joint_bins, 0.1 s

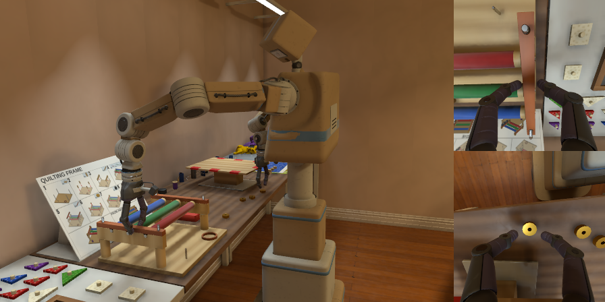R joints 80 50 -119 121 -60 -24 74, 252 -313 45, 0 0 -100, 14 99 0, 39, tips 0 -28 146, 0 28 147. L joints 101 60 -127 72 -63 14 14, 390 538 130, 3 -1 -100, -1 100 -1, 26, tips 0 22 146, 0 -21 146. Torso joints 584. Base. Camera -281 1404 548, 38 -91 -18, -92 -38 -3

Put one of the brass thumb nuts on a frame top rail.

128 128 128 128 128 128 128 80 128 128 128 128 128 128 135 130 129 133 121 127 129 69 128 133 128 128 123 129 128 128 128 128
